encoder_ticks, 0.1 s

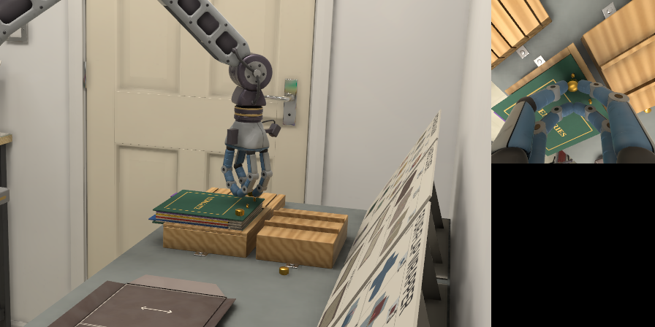R joints 58 46 87 0 46 63, 595 -537 922, 0 0 -100, -51 -86 0, 12, tips 18 -14 147, 18 14 146, -18 6 143, -18 -6 143. Torso joints 461. Camera -889 -939 1304, 94 26 -21, 27 -96 4
2706,2577,3040,2051,2577,2760,12,18,-14,147,18,14,146,-18,6,143,-18,-6,143,461

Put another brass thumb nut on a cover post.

2704,2583,3028,2051,2582,2762,0,18,-2,142,18,-4,139,-18,-1,140,-18,1,140,461
